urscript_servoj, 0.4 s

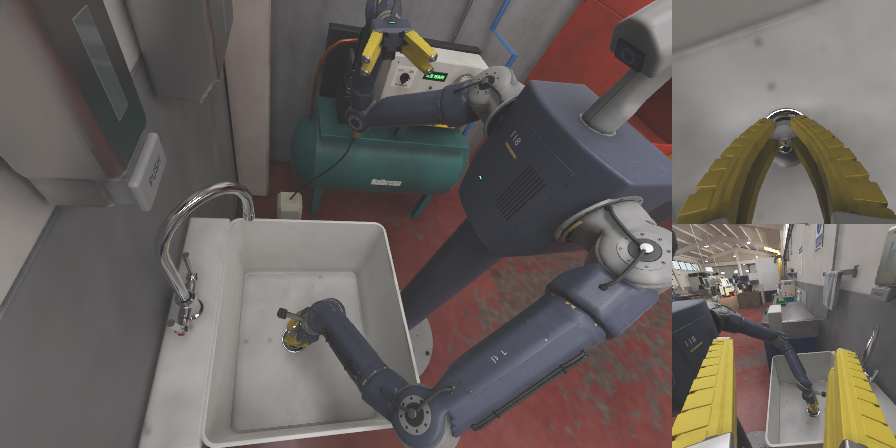R joints 34 38 26 138 -84 96 -21, 334 -231 1330, 13 99 -7, 97 -14 -18, 110. L joints 52 24 -104 83 -164 60 54, 549 95 600, 33 -10 -94, -29 -96 0, 17. Camera 645 366 1623, -26 -55 -80, -97 19 18
servoj([0.5983, 0.6653, 0.4473, 2.4108, -1.4620, 1.6771, -0.3628]) # right
rq_move(0) # right
servoj([0.9074, 0.4165, -1.8152, 1.4543, -2.8591, 1.0443, 0.9356]) # left
rq_move(215) # left

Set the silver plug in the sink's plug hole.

servoj([0.8997, 0.4127, -1.8137, 1.4435, -2.8614, 1.0360, 0.9370]) # left
rq_move(255) # left
